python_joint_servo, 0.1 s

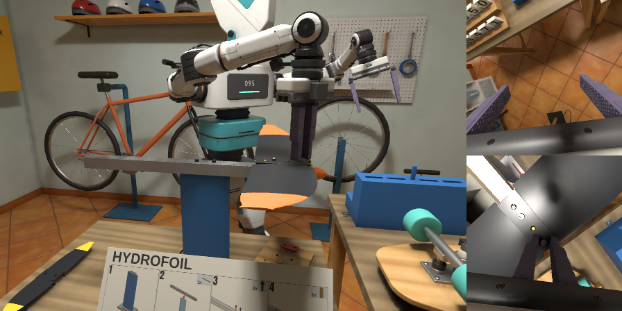R joints 102 20 -87 44 -87 103 -153, 614 -229 418, 0 0 -100, 5 100 0, 21. L joints 124 72 -95 108 -87 99 -25, 458 393 483, 34 8 -94, -80 -50 -33, 128. Torso joints 378. Base. Camera 1020 -719 588, -77 57 -27, 59 81 1
right.servo_j([1.785, 0.357, -1.521, 0.766, -1.516, 1.803, -2.668])
right.gripper.move(0.021)
left.servo_j([2.157, 1.263, -1.650, 1.884, -1.519, 1.734, -0.429])
left.gripper.move(0.128)
torso.move(0.378)
base.move(0.000, 0.000, 0.000)

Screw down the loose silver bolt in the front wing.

right.servo_j([1.784, 0.355, -1.518, 0.764, -1.521, 1.806, -2.917])
right.gripper.move(0.000)
